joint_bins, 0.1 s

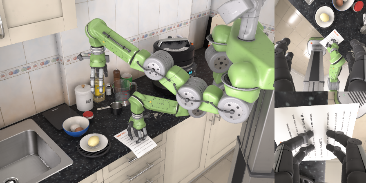R joints -4 -18 54 67 134 128 2, 467 -177 925, 1 -1 -100, -71 70 -1, 27, tips 18 -22 147, 18 21 146, -18 22 146, -18 -22 146. L joints -26 88 20 7 115 153 -129, 633 -66 1337, 0 0 -100, 0 -100 0, 126, tips 18 74 147, 18 -74 147, -18 -74 147, -18 74 147. Torso joints 831. Camera 389 1146 2022, 5 -86 -51, -100 -6 1

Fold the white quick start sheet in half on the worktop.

121 122 124 139 126 115 142 55 128 128 128 128 128 128 128 128 128 128 128 128 128 128 128 128 128 128 128 255 128 128 128 128 128 128 128 128 128 128 128 128 128
